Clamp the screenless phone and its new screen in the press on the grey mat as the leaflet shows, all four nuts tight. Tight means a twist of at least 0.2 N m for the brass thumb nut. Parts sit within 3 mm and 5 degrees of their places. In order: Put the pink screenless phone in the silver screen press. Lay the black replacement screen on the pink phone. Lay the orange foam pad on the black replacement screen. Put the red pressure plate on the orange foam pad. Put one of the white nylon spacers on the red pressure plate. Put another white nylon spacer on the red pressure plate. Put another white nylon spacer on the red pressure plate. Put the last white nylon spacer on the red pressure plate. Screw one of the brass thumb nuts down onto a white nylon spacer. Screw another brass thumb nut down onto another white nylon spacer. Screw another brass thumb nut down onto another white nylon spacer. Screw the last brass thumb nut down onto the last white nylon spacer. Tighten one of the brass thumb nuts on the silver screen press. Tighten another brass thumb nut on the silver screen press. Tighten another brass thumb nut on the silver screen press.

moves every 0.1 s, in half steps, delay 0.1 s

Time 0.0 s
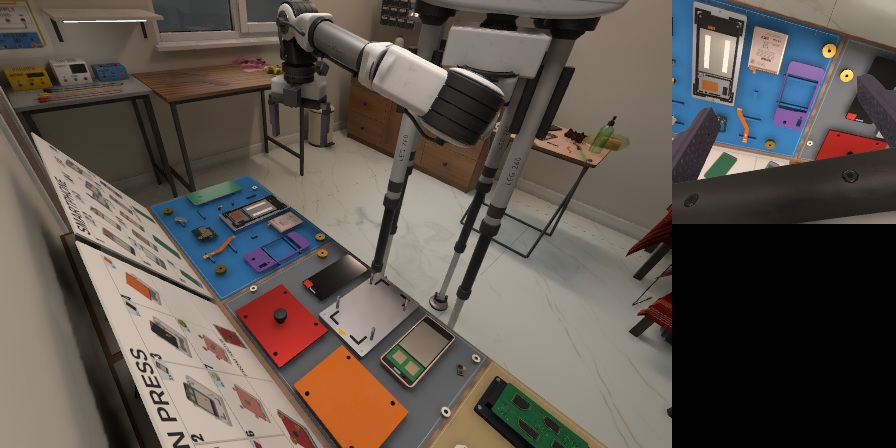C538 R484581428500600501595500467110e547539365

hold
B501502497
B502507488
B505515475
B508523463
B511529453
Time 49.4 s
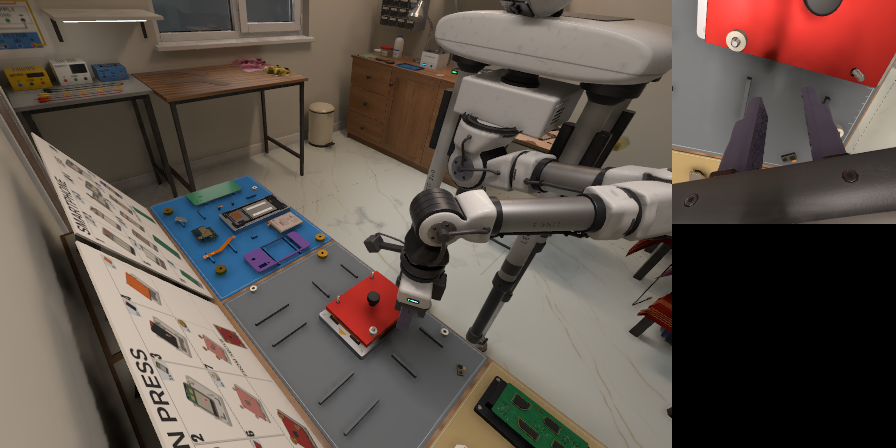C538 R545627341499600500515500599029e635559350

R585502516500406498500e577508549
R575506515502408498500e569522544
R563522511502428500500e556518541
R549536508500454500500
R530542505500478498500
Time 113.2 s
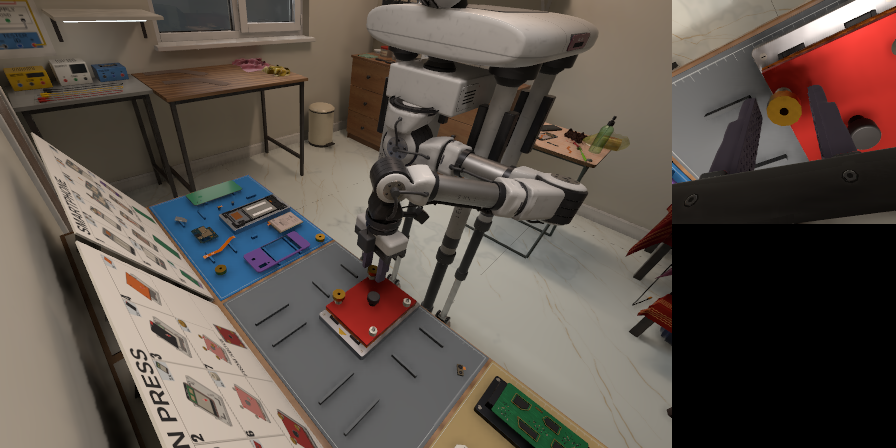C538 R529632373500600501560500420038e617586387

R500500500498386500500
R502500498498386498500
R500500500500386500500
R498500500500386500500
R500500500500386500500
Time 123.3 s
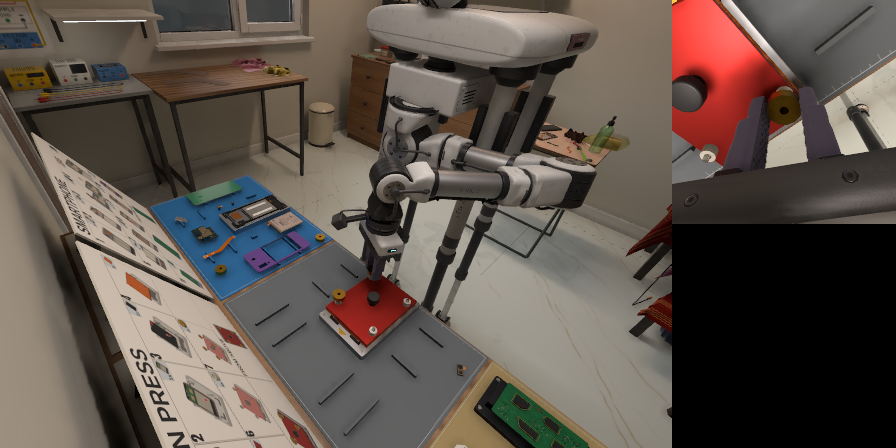C538 R529632373500600500481500598025e618578388

R500502500502616500500
R500500500502616502500
R500500500502616502500
R500500500502614500500
R500500500500614500500e500494500
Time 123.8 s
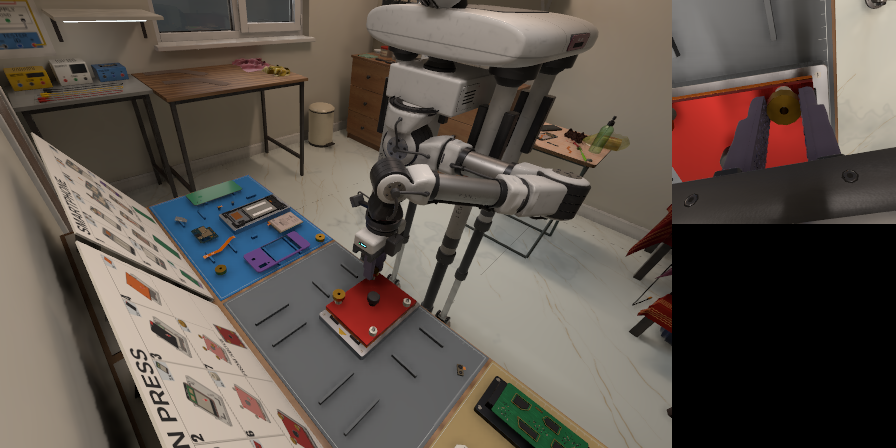C538 R529632373500600501575500566025e618584387

R500502500500616500500e502486502
R500502500502616500500
R500500500502616500500
R500500500502614500500
R500500500500614502500e500492502
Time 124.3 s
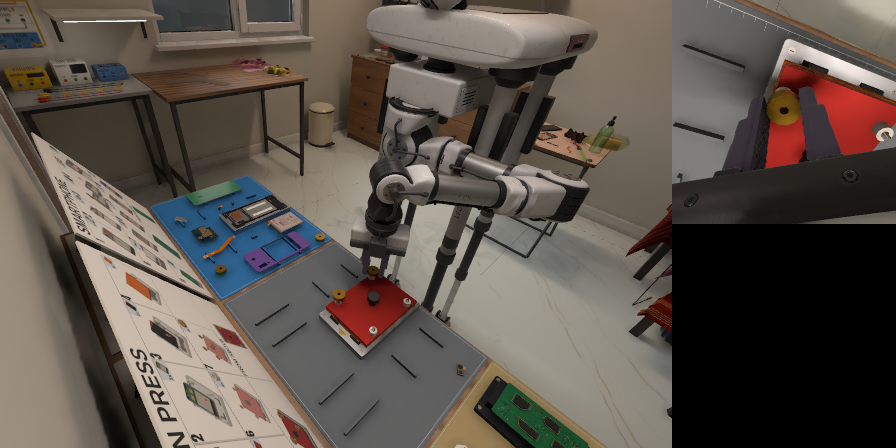C538 R529632373501600501595500468025e617585387

R500502500500616502500e502482504
R500502500502608502514
R500500500502572500508
R500500500500534500500
hold
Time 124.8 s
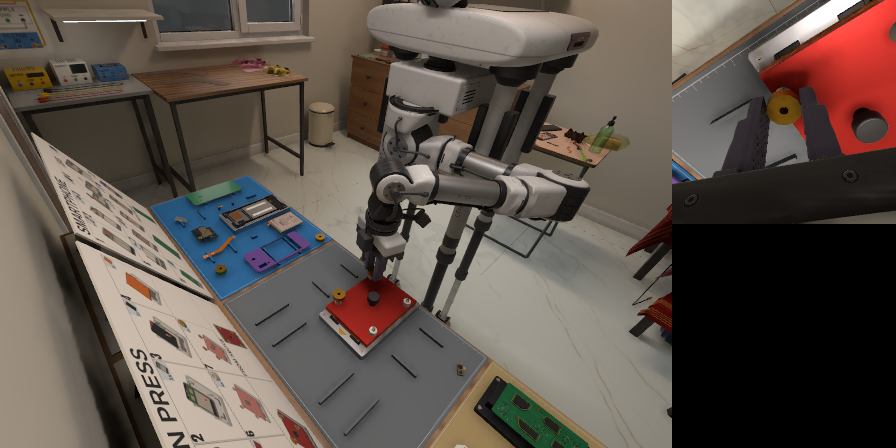C538 R529632373500600500538500408035e617585387

R500500500500502500500
hold
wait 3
R500500500500454500500
R500500500500408500500
R500500500500386500500
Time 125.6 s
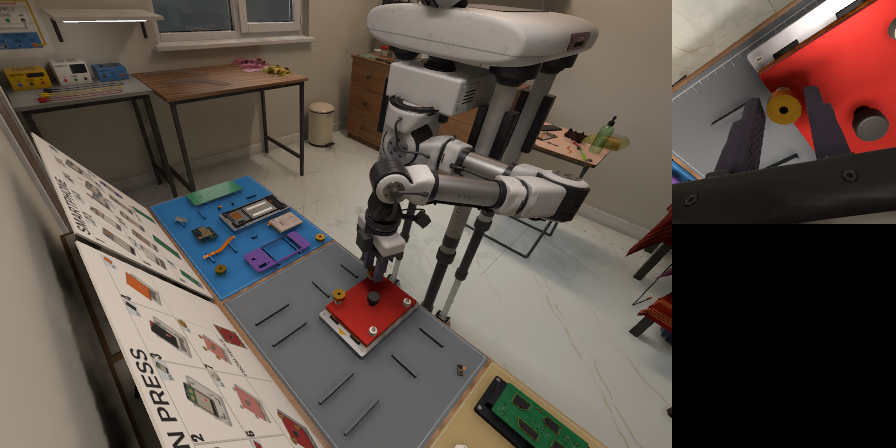C538 R529632373500600500548500412033e617584387

R500500500500386500500
R500500500498384498500
R500500500498384500500
R500500500500386500500
R500500500500386500500
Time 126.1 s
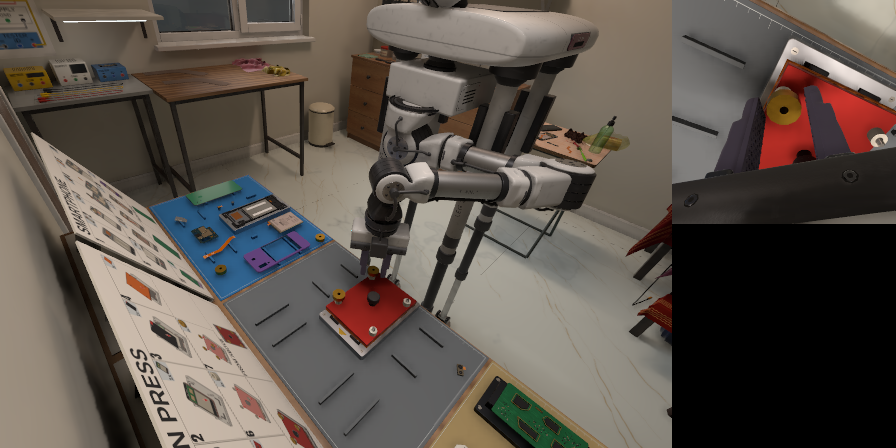C538 R529632373500600500600500497033e618578388

R500500500500384500500
R500500500498384500500
R500500500500386500500
R500500500500386500500
R500500500500384500500
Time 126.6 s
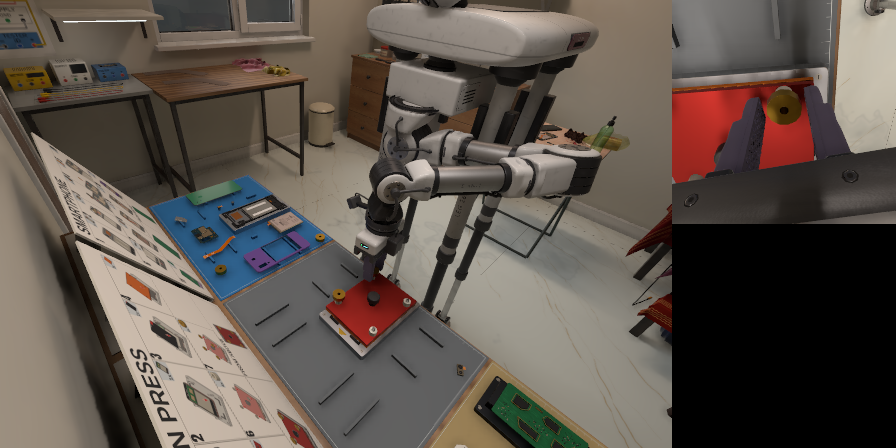C538 R529632373500600501545499589033e618569390

R500500500498384500500
R500500500498386500500
R502498500500386498500
R500498500500386500500
R500500498498384500500e497484506
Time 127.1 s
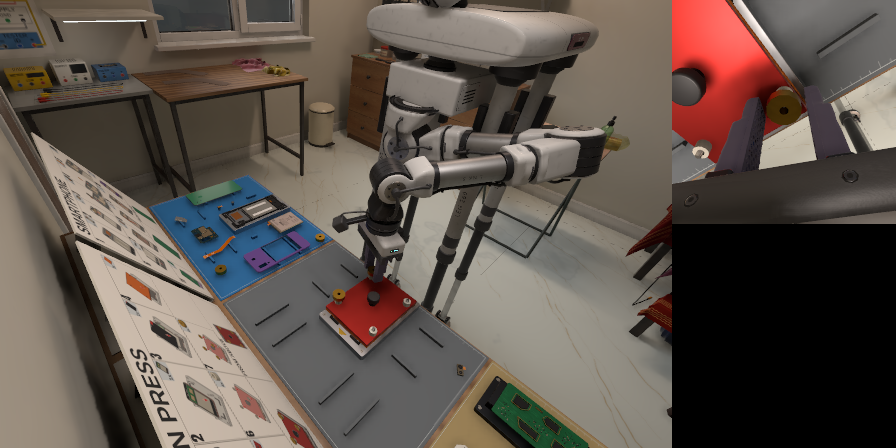C538 R529632373500600501454500589033e617562392

R500500500500384500500e498504500
R500500500500386500500
R500500500498386500500e500506498
R500500500498386498500
R498500500500384500500e498496500
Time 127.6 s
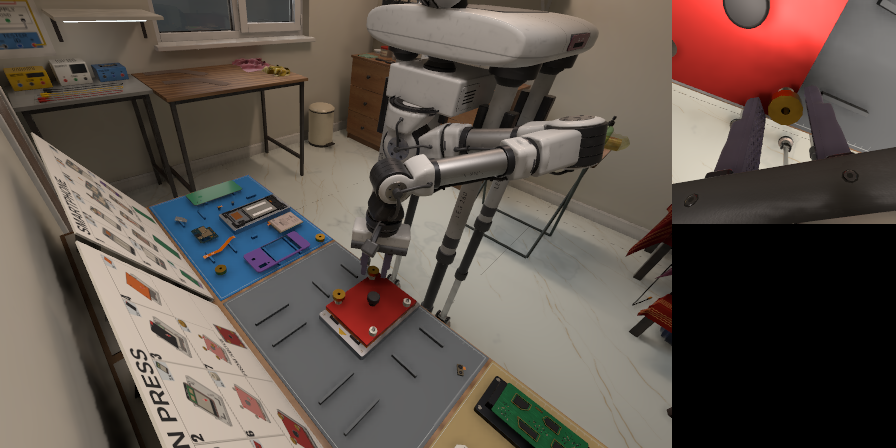C538 R529632373500600500400500506033e616559392

R500500500500384500500e502510498
R500500500500386500500
R500500500500392500486
R500500500498426498500e492478503
R502500500500474498500
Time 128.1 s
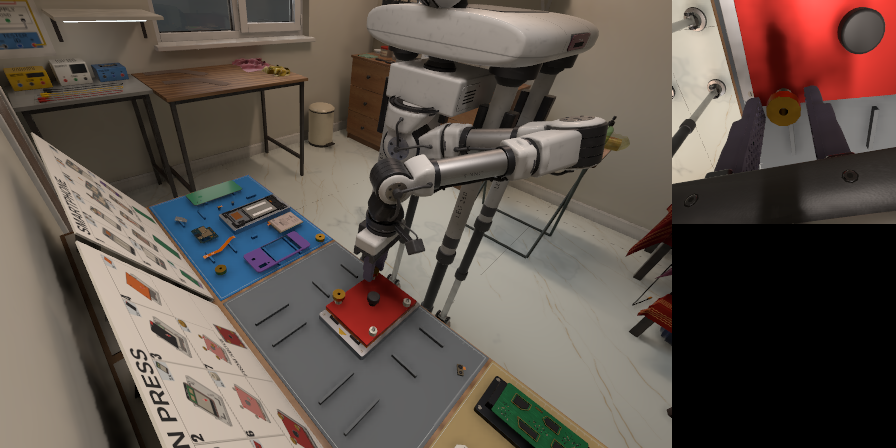C538 R529632373500600501443500418033e616558393

R500500500500538500500
R500500500500586502500
R500500500500610500500
R500500500502616500500
R500500500502616500500
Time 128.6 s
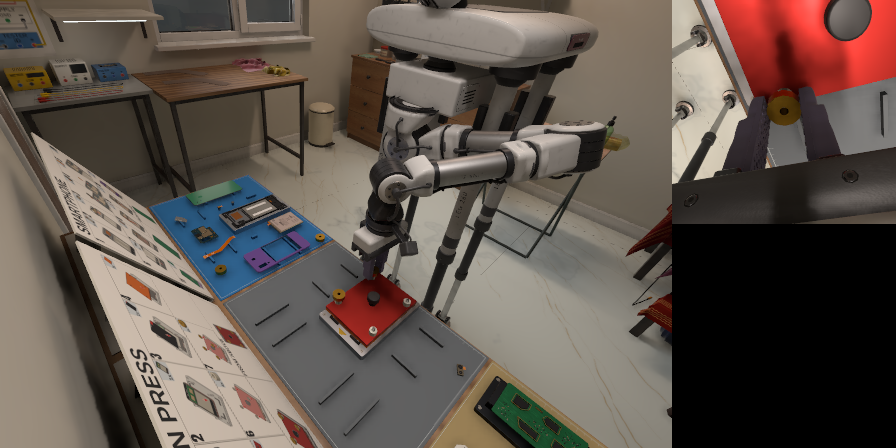C538 R529632373500600500417500444025e617561392

R500500500502614500500
R500500500502614500500e505540491
R500500500502616502500
R500500500502616502500
R500500500500614502500
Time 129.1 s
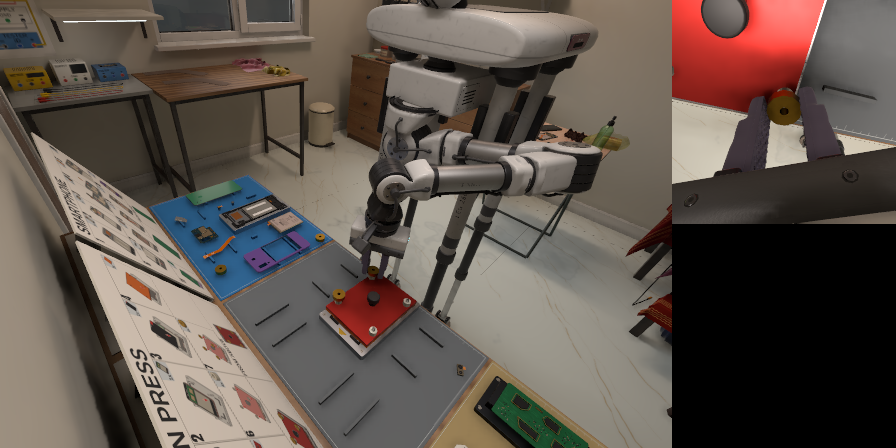C538 R529632373500600501410500543025e618571389

R502500500500614502500
R502500500502616500500
R502500500502616500500
R502500500502614500500
R502500500502614500500
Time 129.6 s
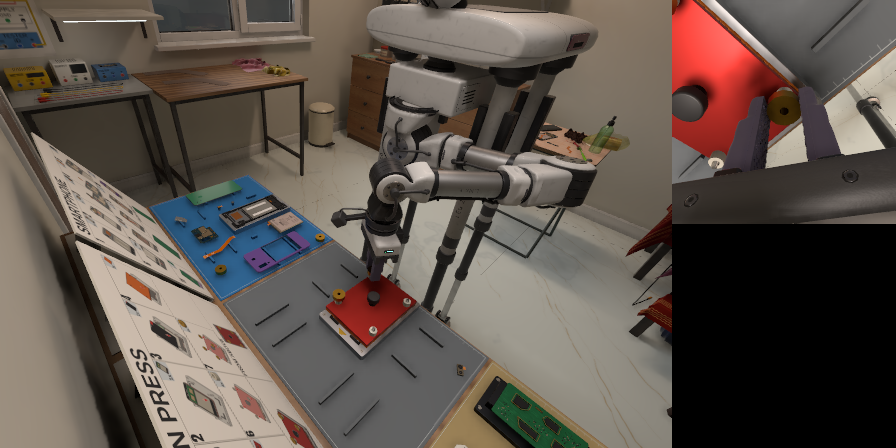C538 R529632373500600500492500600025e618578388

R500500500502616500500
R500500500502616500500
R500500500502614500500
R500500500502614500500
R500500498502616500500e500506498
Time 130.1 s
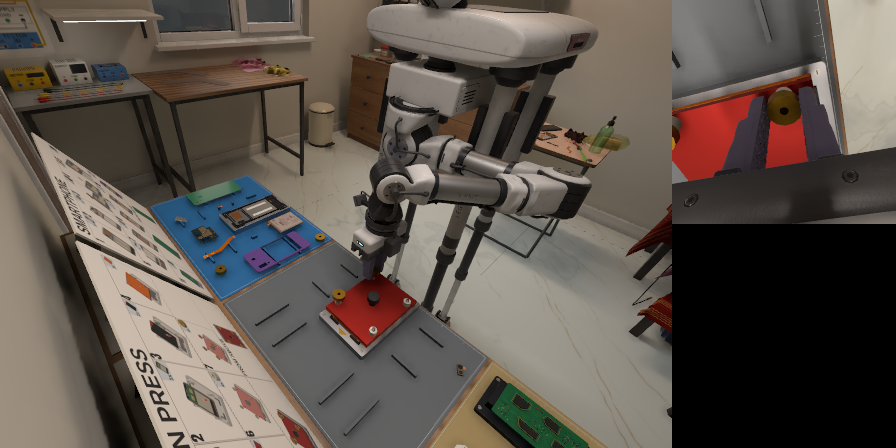C538 R529632373500600501582500558025e618584387

R500500498500616500500e504486502
R500500498500614500500
R500500498500614500500
R500500500500616502500
R500500500500616502500
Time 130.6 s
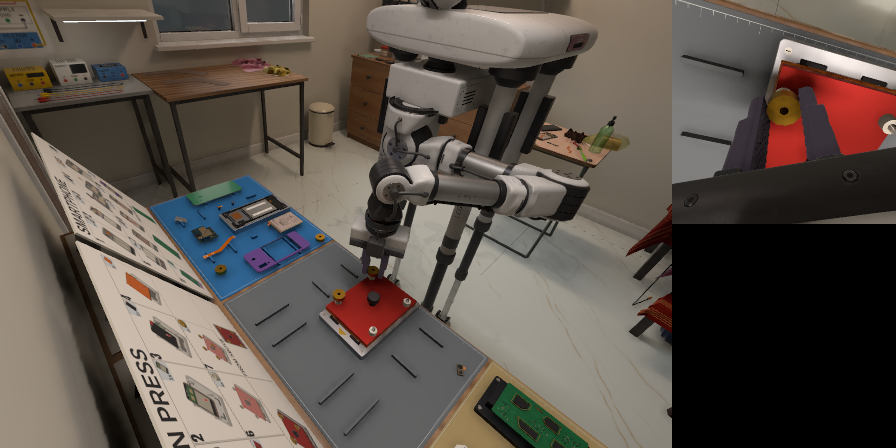C538 R529632373501600501591500459025e617585387

R500500500502608500514
R500500500502572500508
R500500500500534500500
R498500500500510502500
hold
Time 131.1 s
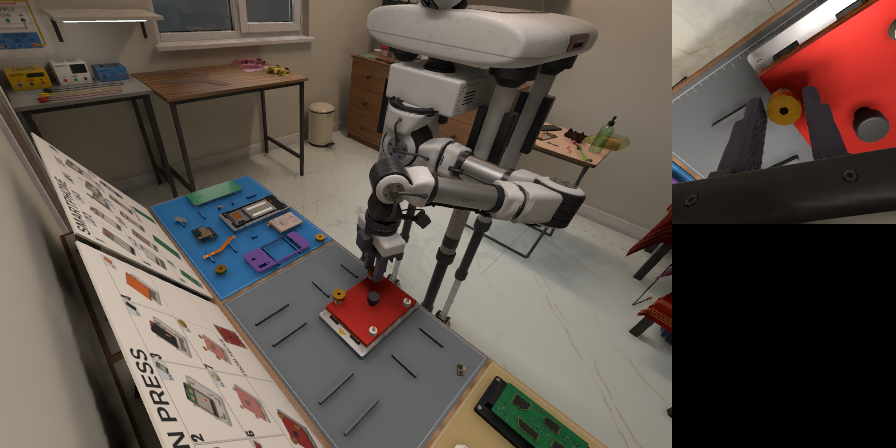C538 R529632373501600500538500408037e617588386

hold
hold
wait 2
R500480502
R495464507500494500507
R479470526500466500500
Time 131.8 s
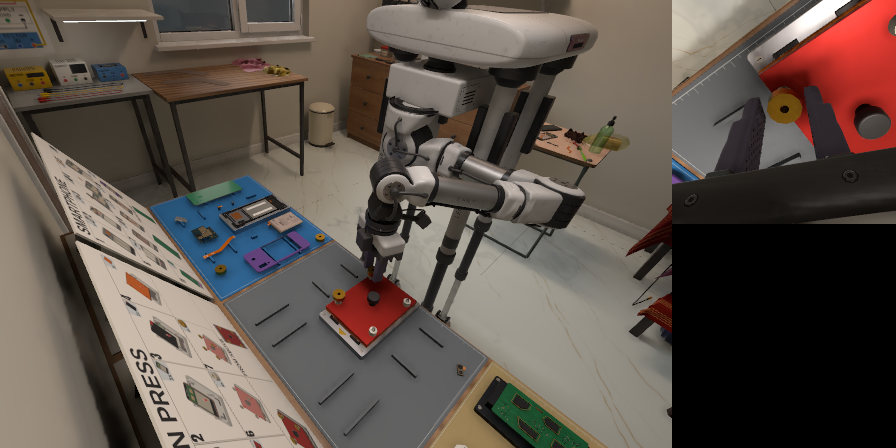C538 R529631373500600500538500407033e617588386

R462488546500432500500
R453498561500412500500
R448500568500404498500
R446500570500400500500
R446500570500400500500
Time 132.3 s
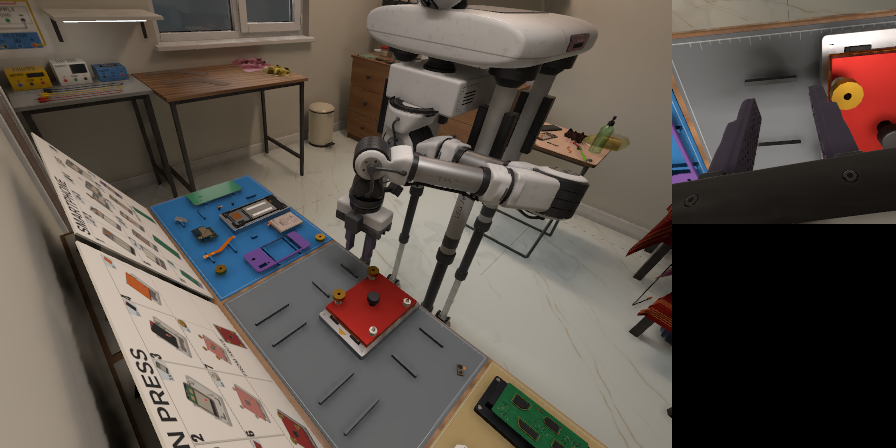C538 R520627385500600500583500444040e609578380

R448500570500400500500
R446500570500400500500
R448502568500400502500
R451504563500404502500
R458516554500420502500e428462482
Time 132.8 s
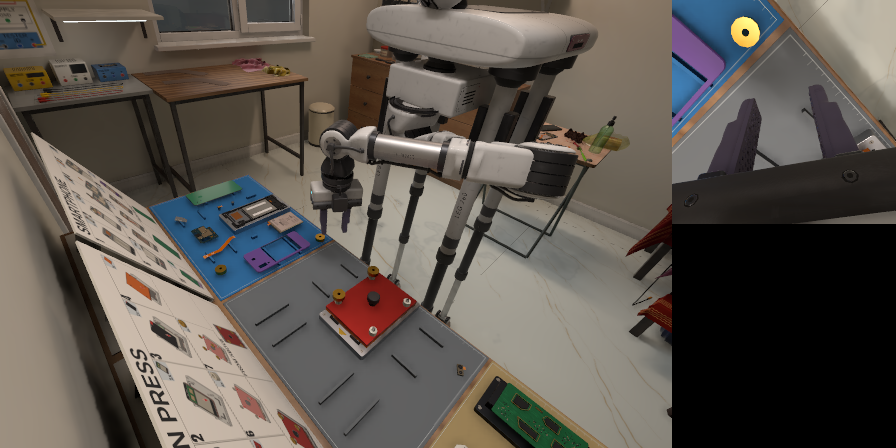C538 R505627405500600500592500538040e586560372

R467528542502442500500e435504474
R481538524502468500500e456528477
R491538509
R496524502
hold
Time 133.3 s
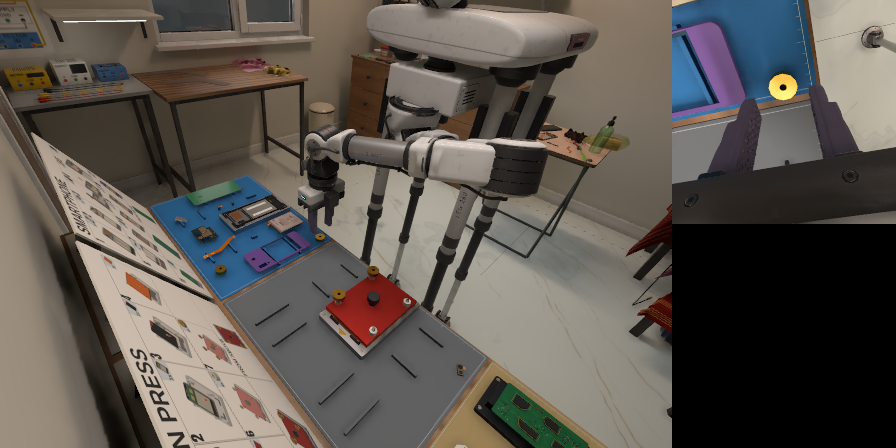C538 R499634412501600501573499568040e576562367

hold
R500500500
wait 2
R500506500
R500518500e502520500
R500532500e502534500
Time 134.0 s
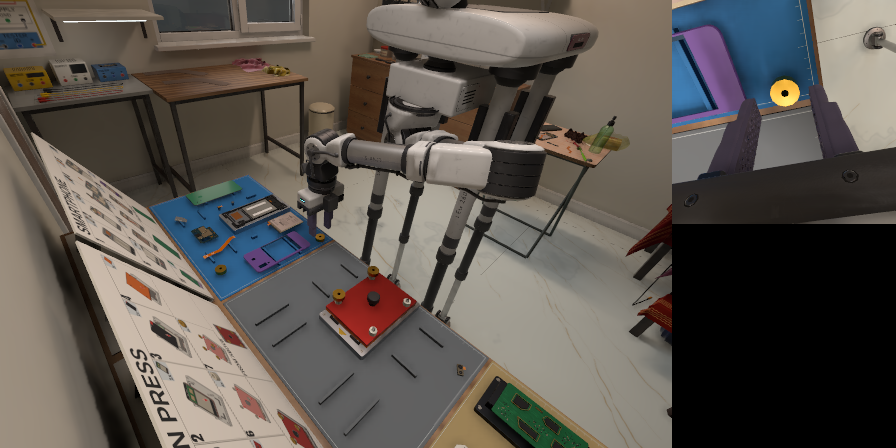C538 R498636412500600501573499568040e575562367

R500536500e502540500
R500528500e502530500
R500514500
hold
R500500500
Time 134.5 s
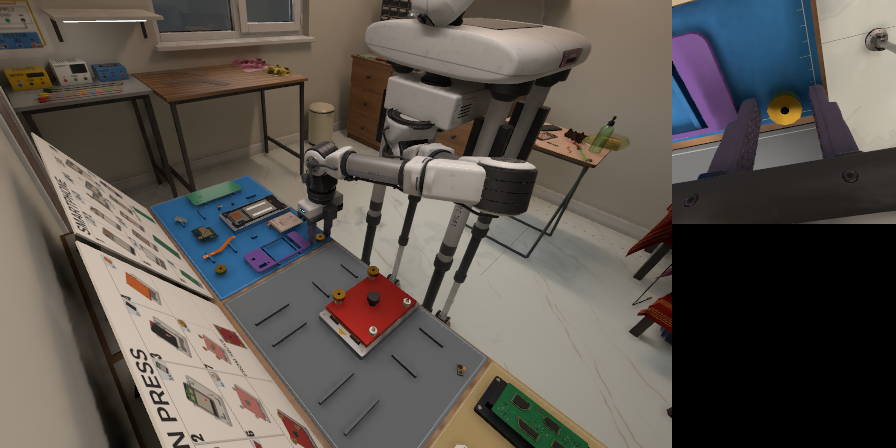C538 R498643412500600501573499568040e576570367

hold
hold
R500500500500500500479
hold
hold
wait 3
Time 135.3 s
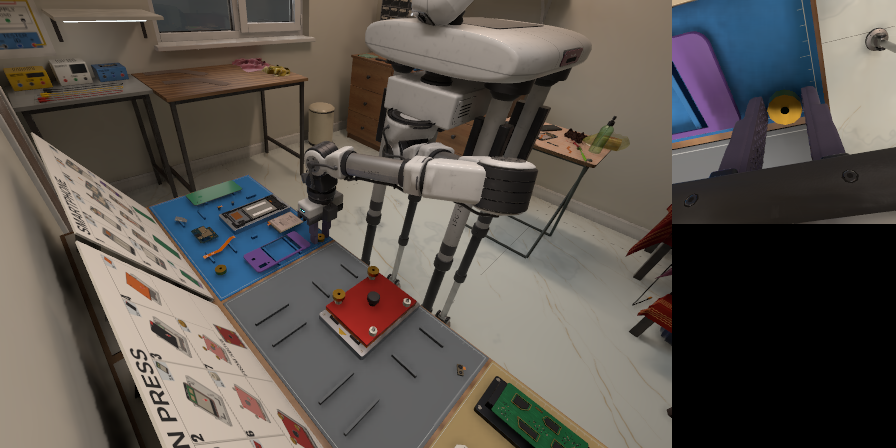C538 R498643412500600501573499568025e576570367

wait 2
R500496500
R500476500
R502452496
R514432483500496500500
R526428471500484500500
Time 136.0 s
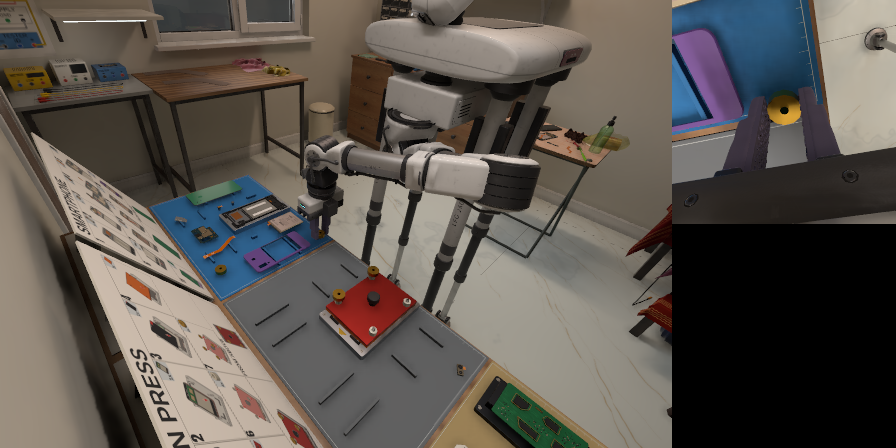C538 R499638412500600501573500568024e577568368

R528446467500450500500e557484527
R526472469500414500500e546500519
R528490465500396498500e549490526
R535494458500392498500e555500528
R540496452498392500500e561508531
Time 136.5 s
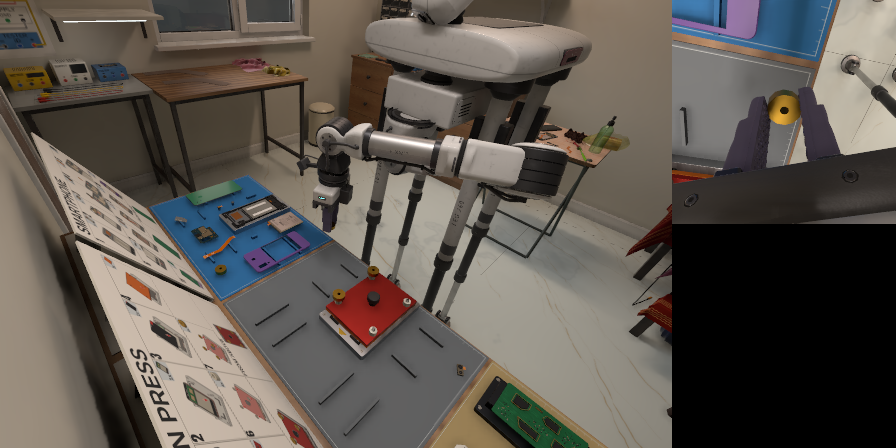C538 R505626404500600501528499596024e591564375

R542498448498392500500e562498539
R544500447498392500500e558500539
R544500447500392498500e554506534
R544502447500392500500e548496542
R544500447498392498500e544498537
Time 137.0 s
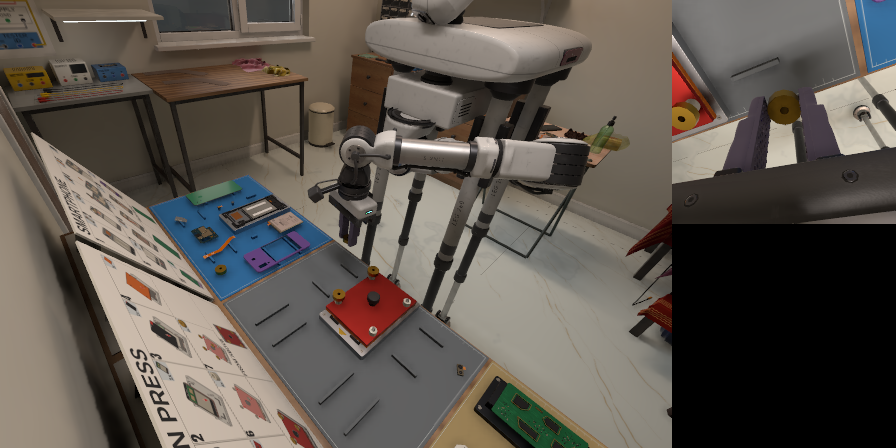C538 R517626389500600501428499570024e609565386

R544498449498392498500e541506533
R544500447500392500500e534496536
R544502447498392500500e532500534
R544500449498392498500e527508525
R544500449500392498500
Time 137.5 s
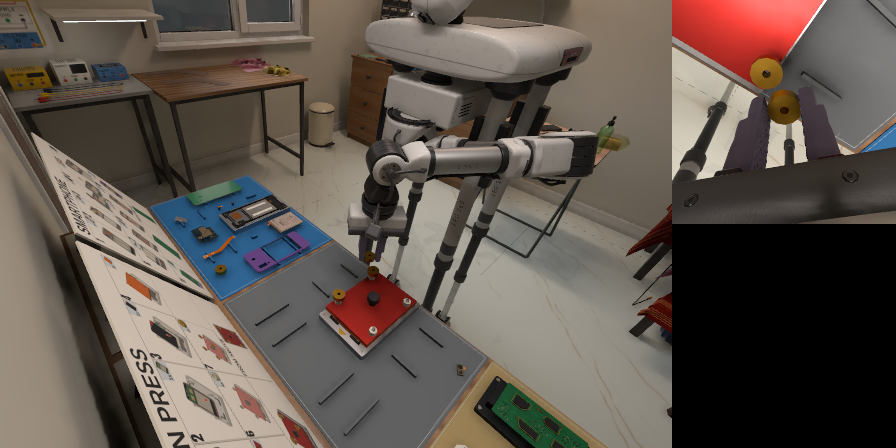C538 R528626377500600500401500489024e617565394

R544498447500392500500e521496527
R544498447498392500500e518506520
R544500447498394498500e514496520
R542502448498398498500e507478523
R539500454498406500500e503472523
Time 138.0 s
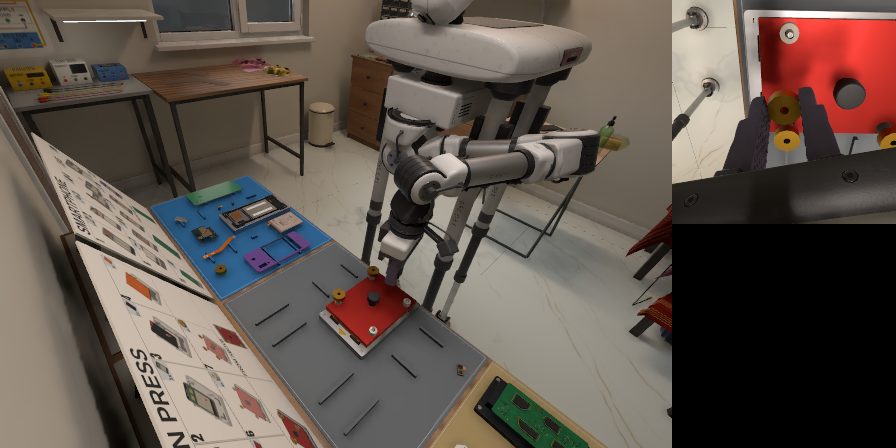C538 R541626361500600501462501407024e622564401

R528506467500430500500e502482514
R516510482500460500500e498492504
R507508493500482500500e500498502
hold
hold
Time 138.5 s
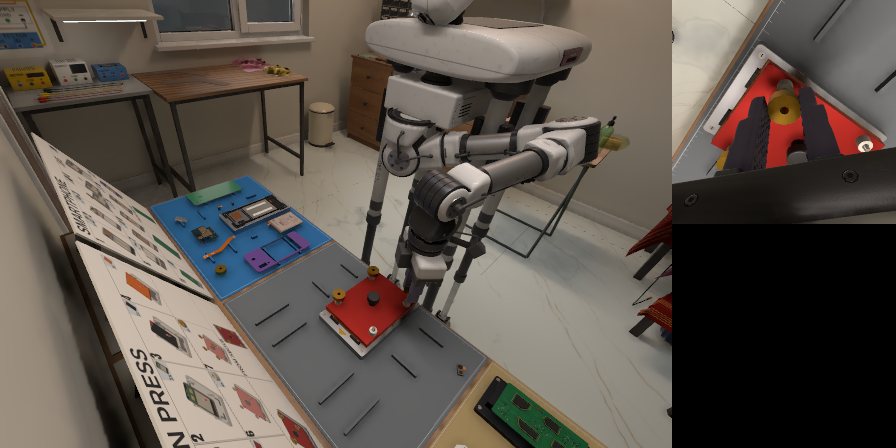C538 R546628355500600501506501400024e622562403

hold
R500510498
R500518498498502498500
R498518500
R498512500500508500500
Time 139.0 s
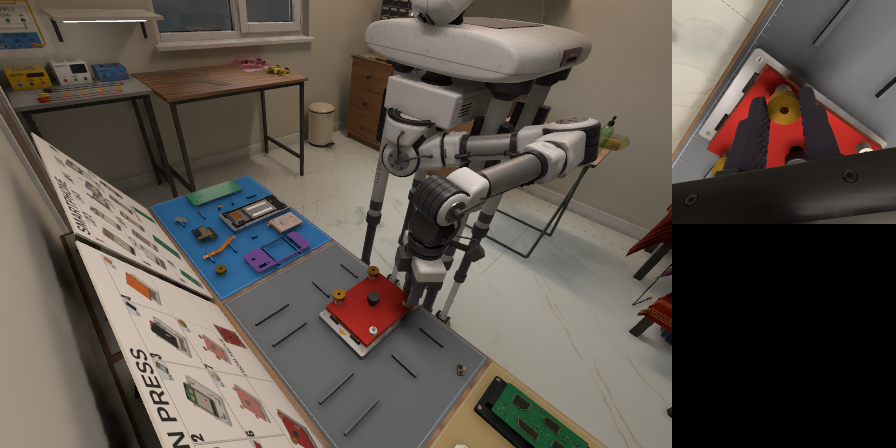C538 R546630355501600500506500400024e622563402

R500506500500544500500
R500502498500584500500
R500502498502606500500
R500504500502612500500e509544489
R498504500500612500500
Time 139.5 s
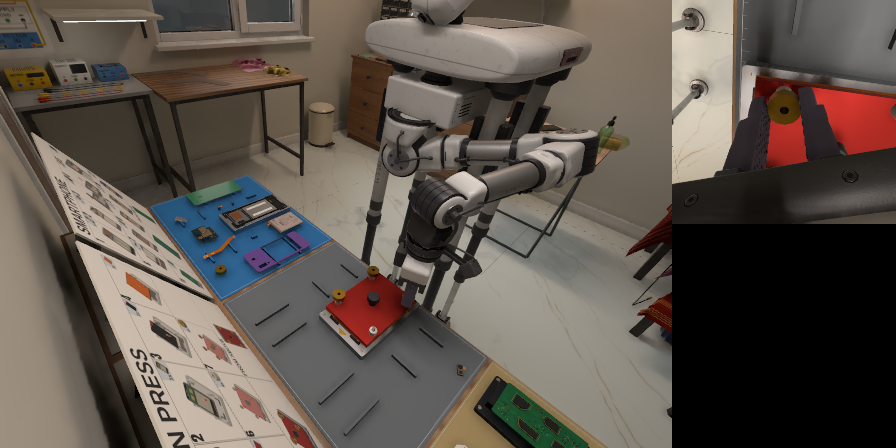C538 R546631355500600500448500414024e623568401

R498504500500612500500
R498504500502612500500
R498504500502612500500
R498504500502612500500
R498504500502612502500
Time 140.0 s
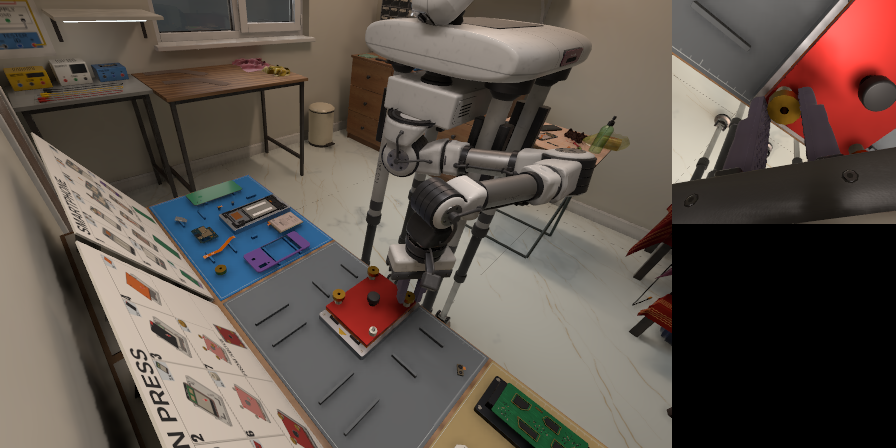C538 R545631355500600500400500508024e625578398

R498504502502612502500e503538492
R498502502500612502500
R498502502500612500500
R500504502502612500500
R500502502502612500500e500500500
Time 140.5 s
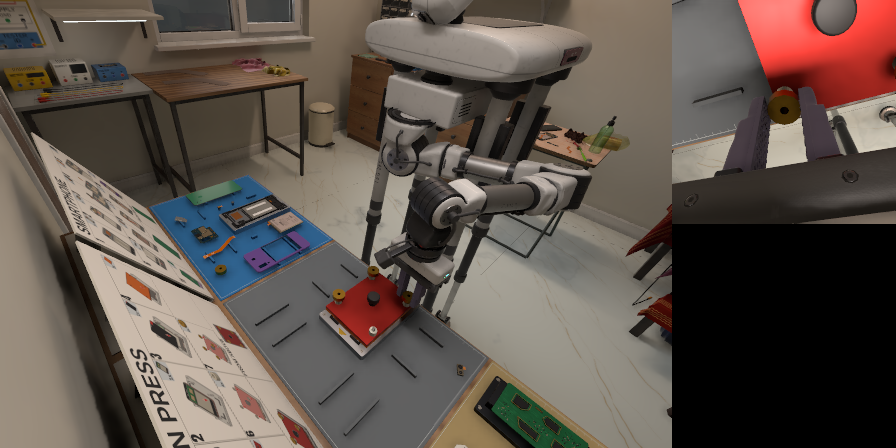C538 R545631355500600500445500583024e625584396

R500502502502612500500e498494500
R500502502502612500500
R500502502502612500500e500510498
R500502502502612500500e500488502
R500502502502612500500
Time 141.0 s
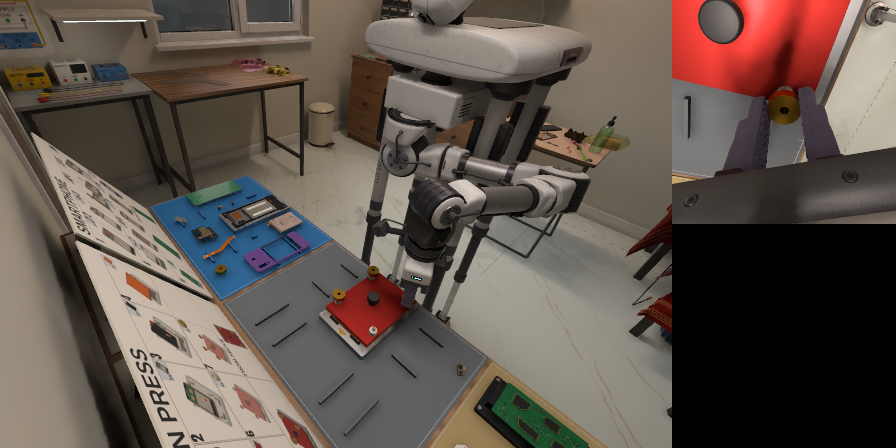C538 R545631355500600500551500586024e625585396

R500502500502610500500
R500502500502610500500e500498500
R502502500502612500500e498484502
R500502500500612500500
R500502500500612500500
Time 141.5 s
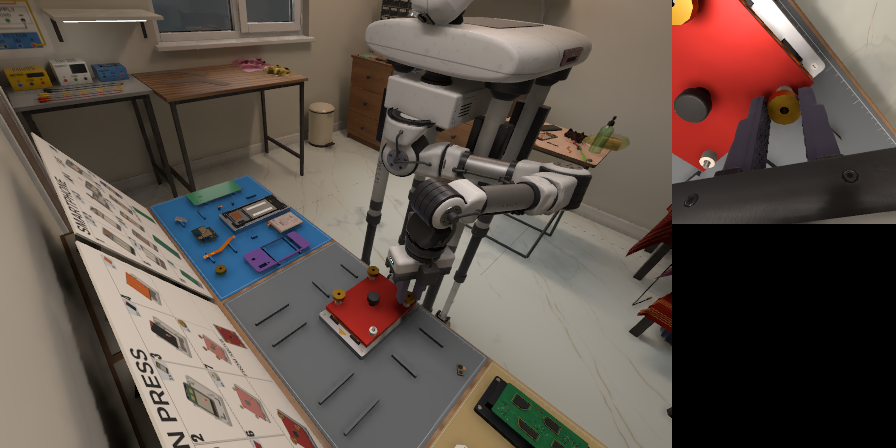C538 R545631355500600501599500513024e625584396

R500502500500612500500
R500502500502612500500
R500502500502604500500
R500502500500566500500
R500502500500526500500
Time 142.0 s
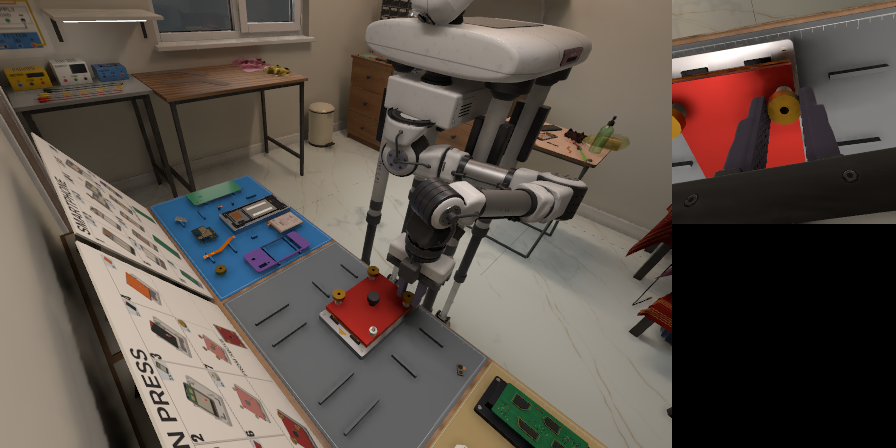C538 R546631355501600500568500427024e624590395

hold
hold
R500502500500496502515
R498502500500484500509
R498502500500446500500e501456508
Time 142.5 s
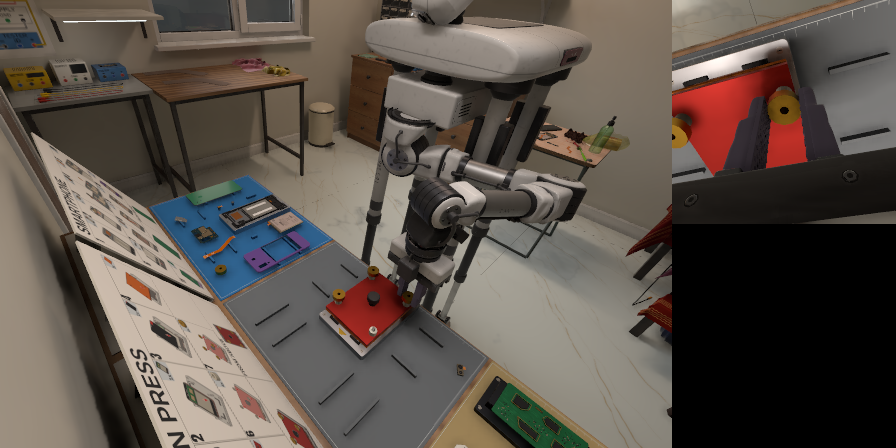C538 R546631355500600500566500425024e625590395

R498502498500408500500e501436512
R500502500498388500500
R500500500498386500500
R500500500498386500500
R500500500500386500500
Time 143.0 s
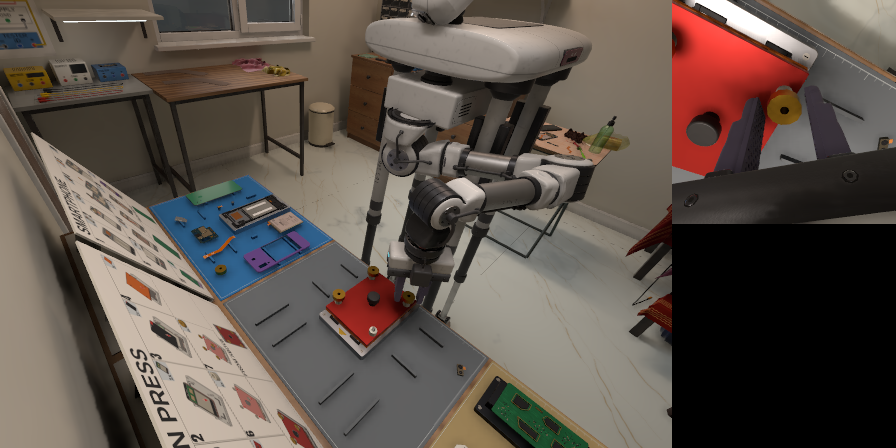C538 R545631355501600500600499500033e625580397

R502500500500386500500
R500500500498386500500
R500500500498386500500e501480508
R500500500498386500500
R500498498498386500500
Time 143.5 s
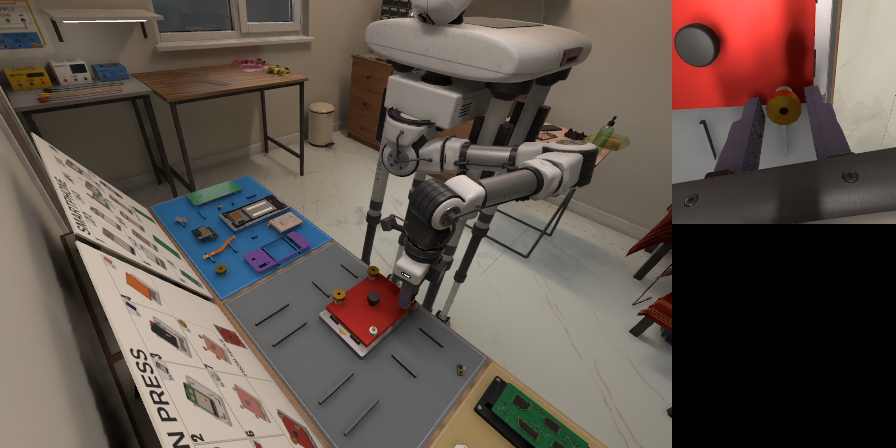C538 R545632355501600500551499586033e624573399

R500498500498386500500
R500500500500386500500e495472507
R500500500500386500500e497482506
R500500500498386500500e502508498
R500500500498386500500e504506500
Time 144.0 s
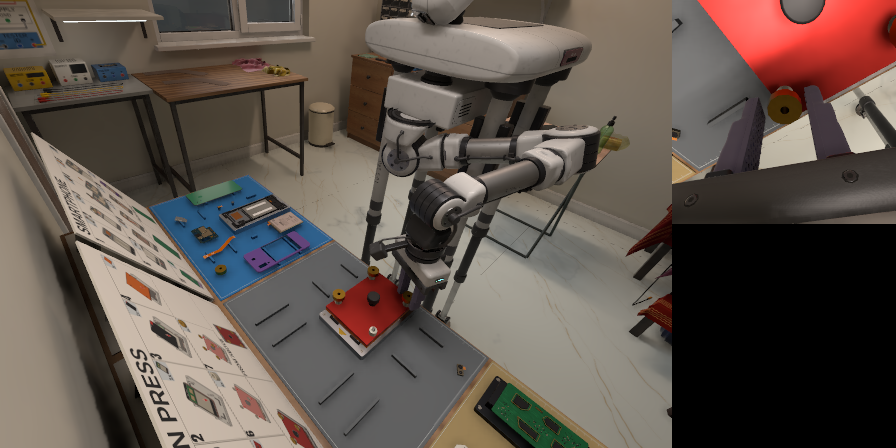C538 R545631355501600501453500588033e623566401

R500500500498386500500e500496502
R500500500498384500500e500502500
R500500500498386500500
R500500500500386500500e502508498
R500500500500386500500e500504498
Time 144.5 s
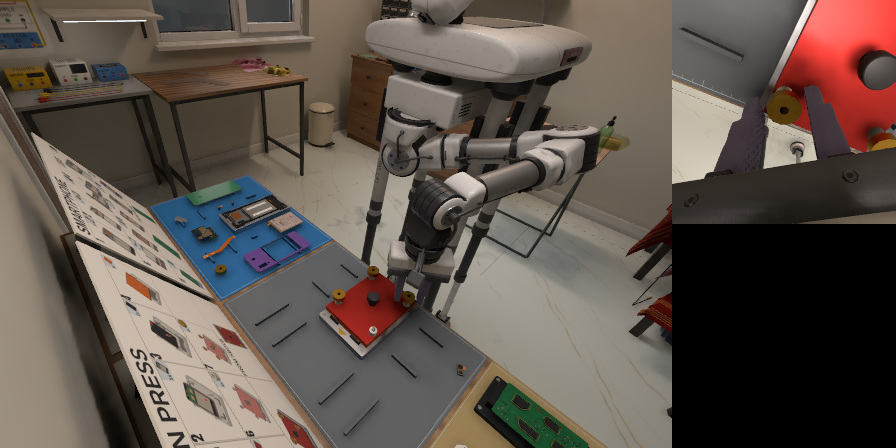C538 R545631355500600500400500504033e623566401

R500500500498386500500e496496500
R500500500498386498500e500500500
R500500500500386500500
R500500500500386500500e502508498
R502500500498392498486e502506498
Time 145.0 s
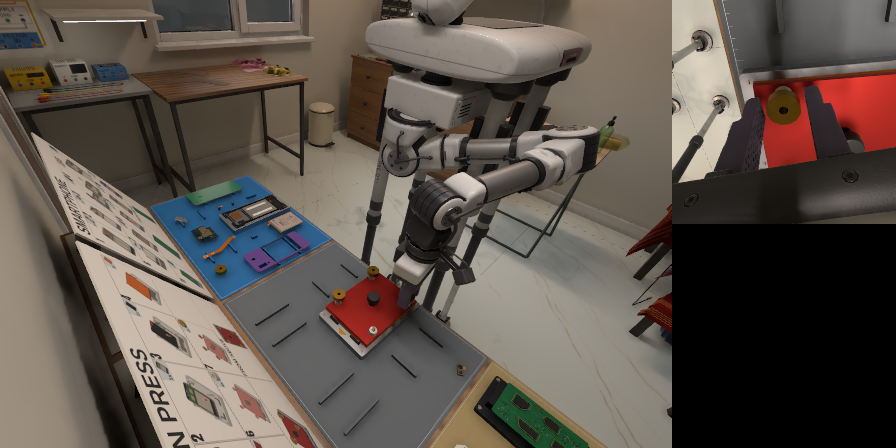C538 R545631355500600500445500416033e623566401

R500502500500428500500
R500500500500474500500
R500500500500536500500
R500500500500586500500
R498500500502610500500
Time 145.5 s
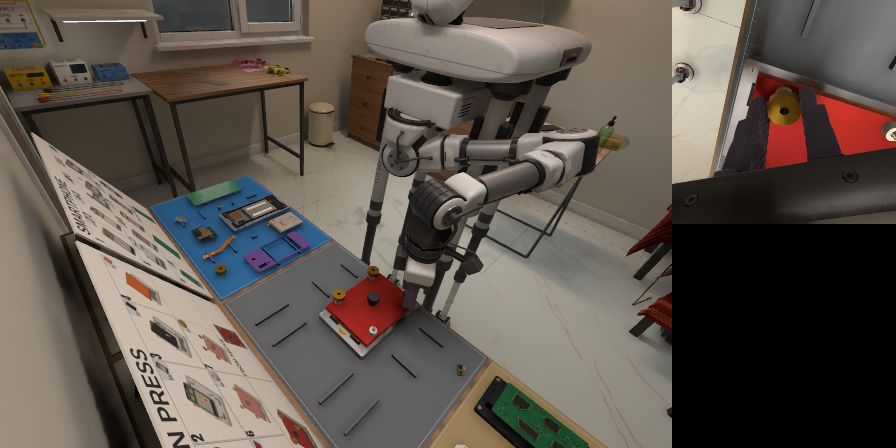C538 R546631355501600500457501410025e623569400

R498500500502616500500
R498500502502616500500
R500500502502616502500e505542491
R500500502502614502500
R500500502502614500500
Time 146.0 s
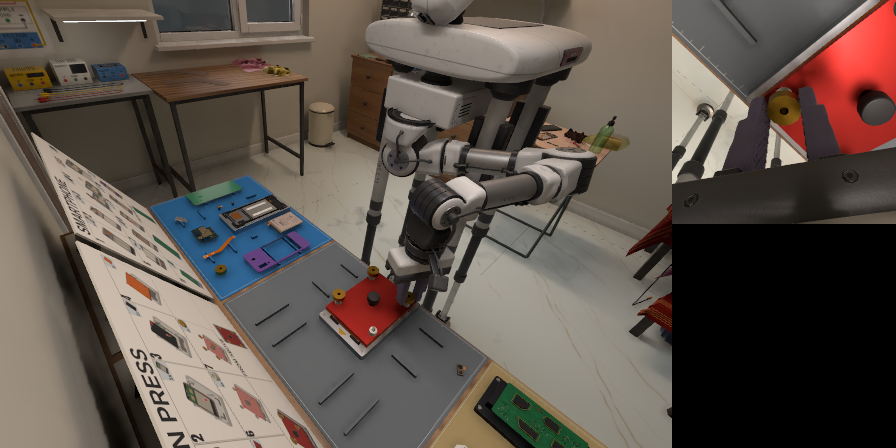C538 R545631355500600500402500482025e624576398

R500500502502616500500
R500500502502616500500
R500500502502616500500
R500500502502614500500
R502500502504614500500e500510498
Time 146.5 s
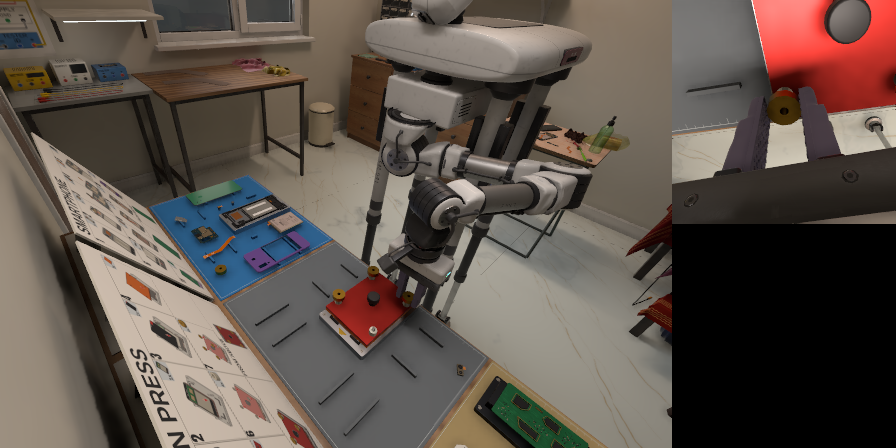C538 R545631355501600500435501576025e625584396

R502500502504614500500e498496500
R502500500502616500500
R502500500502616500500
R502500500502614500500e500490502
R502502500502614500500
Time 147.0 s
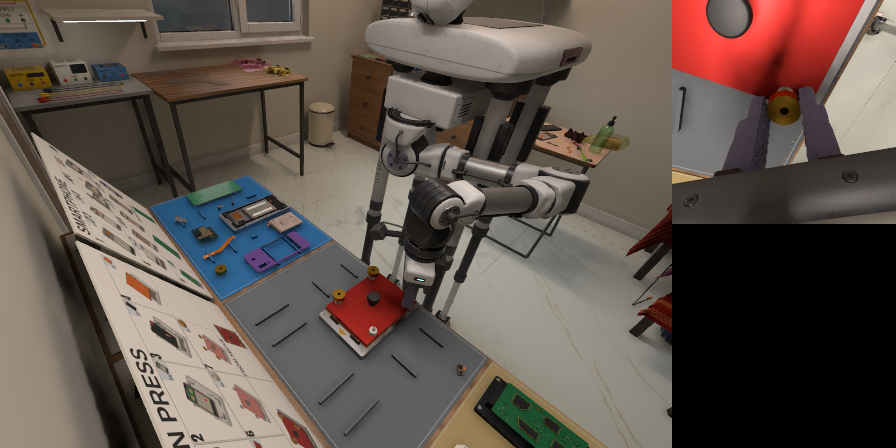C538 R545631355500600500532500595025e625587396

R502502500502616500500
R502502498502616498500e500506498
R500500498502614498500e500480502
R500500498500614500500
R500500498500614500500
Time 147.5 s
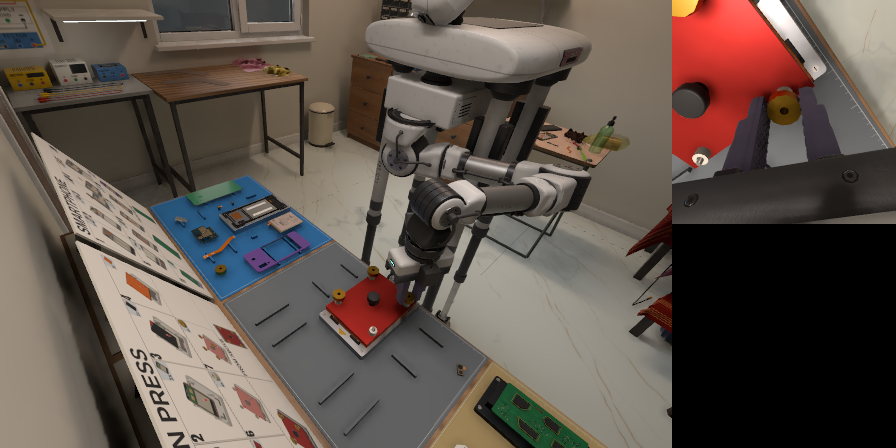C538 R545631355500600501598500520025e625585396

R500500498500616500500
R500502498502616500500
R498502498502608500514
R498500498500572500508
R498500498500534502500
